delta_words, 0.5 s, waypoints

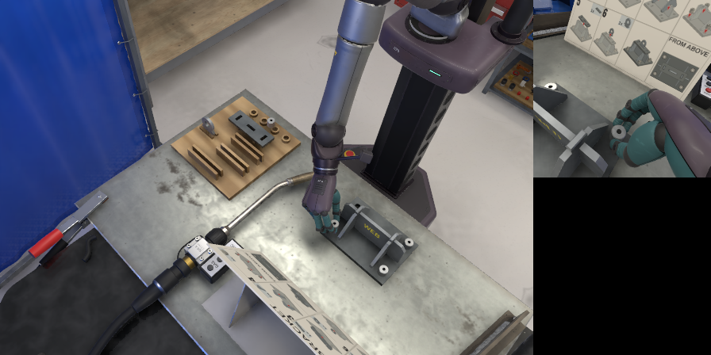R 200 1018 558, 35 91 -21, -51 0 -86, 16, tips 15 31 124, 24 62 126, 7 62 125, -10 42 56, -22 41 51. Base. Camera 1072, 3 83 56, 100 -3 0

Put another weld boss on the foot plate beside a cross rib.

R down 8 tipleft 3 close 15t502511497i499494498m500495498r500501500l500500500
